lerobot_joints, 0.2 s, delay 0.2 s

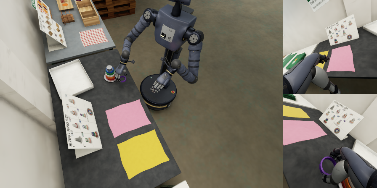R joints 23 28 -34 107 20 -72 44, 551 -133 91, 4 20 -98, 100 0 4, 59, tips 15 11 124, 21 85 125, 4 85 125, -13 79 122, -28 81 109. L joints 22 27 -10 130 27 -95 31, 509 200 243, 17 -17 -97, -98 0 -17, 96, tips 15 12 123, 21 -106 124, 4 -106 125, -13 -107 122, -28 -104 102. Torso joints 753. Base. Camera 1117 493 1159, -44 -31 -85, -64 77 5
{"right_j1.pos": 23.3, "right_j2.pos": 28.0, "right_j3.pos": -33.7, "right_j4.pos": 107.4, "right_j5.pos": 20.4, "right_j6.pos": -72.0, "right_j7.pos": 43.8, "right_grip.pos": 62, "right_thumb_x.pos": 15.1, "right_thumb_y.pos": 11.0, "right_thumb_z.pos": 124.4, "right_index_x.pos": 21.2, "right_index_y.pos": 85.0, "right_index_z.pos": 125.3, "right_middle_x.pos": 3.7, "right_middle_y.pos": 85.2, "right_middle_z.pos": 125.5, "right_ring_x.pos": -12.5, "right_ring_y.pos": 79.3, "right_ring_z.pos": 122.0, "right_little_x.pos": -27.7, "right_little_y.pos": 81.4, "right_little_z.pos": 109.4, "left_j1.pos": 21.9, "left_j2.pos": 26.9, "left_j3.pos": -10.1, "left_j4.pos": 130.0, "left_j5.pos": 26.6, "left_j6.pos": -94.6, "left_j7.pos": 31.2, "left_grip.pos": 100, "left_thumb_x.pos": 15.0, "left_thumb_y.pos": 12.0, "left_thumb_z.pos": 123.1, "left_index_x.pos": 21.1, "left_index_y.pos": -105.7, "left_index_z.pos": 124.2, "left_middle_x.pos": 4.0, "left_middle_y.pos": -106.2, "left_middle_z.pos": 125.3, "left_ring_x.pos": -12.5, "left_ring_y.pos": -106.9, "left_ring_z.pos": 121.6, "left_little_x.pos": -28.1, "left_little_y.pos": -104.4, "left_little_z.pos": 102.2, "t1.pos": 753.1, "forward.pos": 0.0, "left.pos": 0.0, "turn_left.pos": 0.0}

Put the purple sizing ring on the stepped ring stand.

{"right_j1.pos": 28.9, "right_j2.pos": 35.6, "right_j3.pos": -27.1, "right_j4.pos": 112.7, "right_j5.pos": 32.9, "right_j6.pos": -79.7, "right_j7.pos": 40.9, "right_grip.pos": 46, "right_thumb_x.pos": 15.8, "right_thumb_y.pos": 28.0, "right_thumb_z.pos": 122.8, "right_index_x.pos": 20.8, "right_index_y.pos": 74.6, "right_index_z.pos": 124.6, "right_middle_x.pos": 3.9, "right_middle_y.pos": 78.6, "right_middle_z.pos": 124.7, "right_ring_x.pos": -12.6, "right_ring_y.pos": 79.8, "right_ring_z.pos": 122.0, "right_little_x.pos": -27.7, "right_little_y.pos": 82.1, "right_little_z.pos": 109.4, "left_j1.pos": 21.9, "left_j2.pos": 26.9, "left_j3.pos": -10.1, "left_j4.pos": 130.0, "left_j5.pos": 26.6, "left_j6.pos": -94.6, "left_j7.pos": 31.2, "left_grip.pos": 100, "left_thumb_x.pos": 15.0, "left_thumb_y.pos": 12.0, "left_thumb_z.pos": 123.1, "left_index_x.pos": 21.1, "left_index_y.pos": -105.7, "left_index_z.pos": 124.2, "left_middle_x.pos": 4.0, "left_middle_y.pos": -106.2, "left_middle_z.pos": 125.3, "left_ring_x.pos": -12.5, "left_ring_y.pos": -106.9, "left_ring_z.pos": 121.6, "left_little_x.pos": -28.1, "left_little_y.pos": -104.4, "left_little_z.pos": 102.2, "t1.pos": 753.3, "forward.pos": 0.0, "left.pos": 0.0, "turn_left.pos": 0.0}
